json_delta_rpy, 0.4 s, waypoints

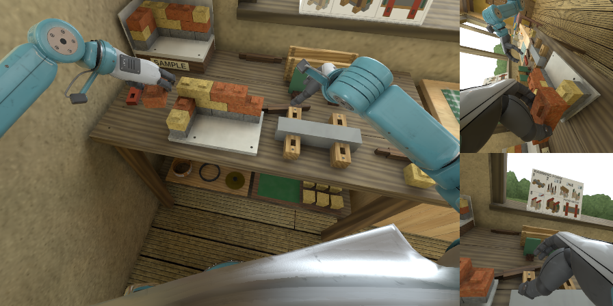R 509 -304 168, 43 26 -87, 65 -75 10, 64, tips 15 7 125, 21 86 125, 4 86 126. L 612 73 173, 52 -11 -85, 20 98 0, 46, tips 16 -14 125, 21 -75 125, 4 -76 126. Base. Camera 130 -16 547, 52 -12 -84, -23 -97 0

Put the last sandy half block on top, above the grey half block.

{"right": {"position": {"x": -56.5, "y": -87.2, "z": -13.8}, "rotation": {"roll": 1.1, "pitch": 1.0, "yaw": -14.7}, "thumb": {"thumb_x": -0.2, "thumb_y": 0.2, "thumb_z": 0.0}, "index": {"index_x": 0.0, "index_y": -0.3, "index_z": -0.1}, "middle": {"middle_x": 0.1, "middle_y": -1.0, "middle_z": 0.0}}, "left": {"position": {"x": -19.2, "y": -42.2, "z": -24.2}, "rotation": {"roll": 0.0, "pitch": 0.5, "yaw": -13.6}, "grip": 0.33, "thumb": {"thumb_x": 2.4, "thumb_y": -38.3, "thumb_z": -11.1}, "index": {"index_x": -0.6, "index_y": 24.0, "index_z": -6.8}, "middle": {"middle_x": 0.4, "middle_y": 14.7, "middle_z": -4.1}}, "base": {"forward": 0.2, "left": -0.1, "turn_left": 0.0}}
